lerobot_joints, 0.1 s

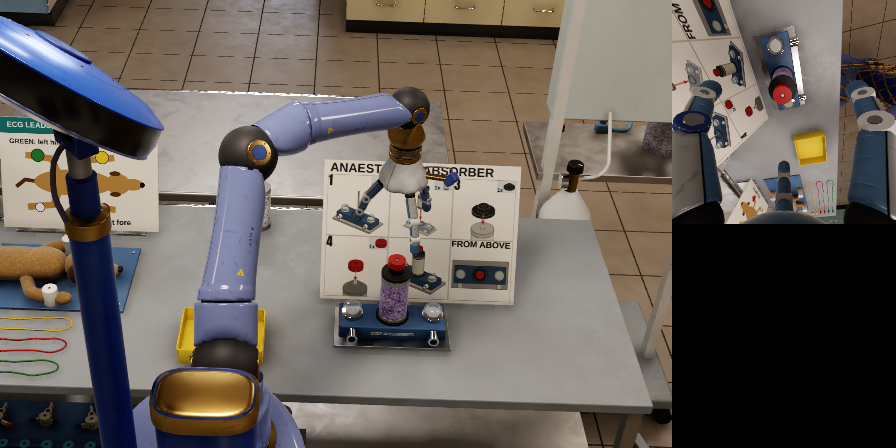R joints -3 39 -65 78 35 84 163, 467 -294 283, -1 -1 -100, -74 68 0, 142, tips 0 -82 147, 71 41 147, -71 41 147. Torso joints 567. Base. Camera -1065 -146 1391, 81 -1 -59, 1 -100 3
{"j1.pos": -2.8, "j2.pos": 39.5, "j3.pos": -64.7, "j4.pos": 77.7, "j5.pos": 34.8, "j6.pos": 84.0, "j7.pos": 162.7, "grip.pos": 100, "thumb_x.pos": 0.0, "thumb_y.pos": -81.8, "thumb_z.pos": 146.7, "index_x.pos": 70.7, "index_y.pos": 40.8, "index_z.pos": 146.7, "middle_x.pos": -70.7, "middle_y.pos": 40.8, "middle_z.pos": 146.7, "t1.pos": 567.3, "forward.pos": 0.0, "left.pos": 0.0, "turn_left.pos": 0.0}

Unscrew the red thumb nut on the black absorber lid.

{"j1.pos": -2.9, "j2.pos": 40.0, "j3.pos": -64.4, "j4.pos": 79.1, "j5.pos": 35.3, "j6.pos": 82.5, "j7.pos": 162.9, "grip.pos": 88, "thumb_x.pos": 0.0, "thumb_y.pos": -69.9, "thumb_z.pos": 146.7, "index_x.pos": 60.3, "index_y.pos": 34.5, "index_z.pos": 146.8, "middle_x.pos": -60.3, "middle_y.pos": 34.6, "middle_z.pos": 146.8, "t1.pos": 567.2, "forward.pos": 0.1, "left.pos": 0.0, "turn_left.pos": 0.0}
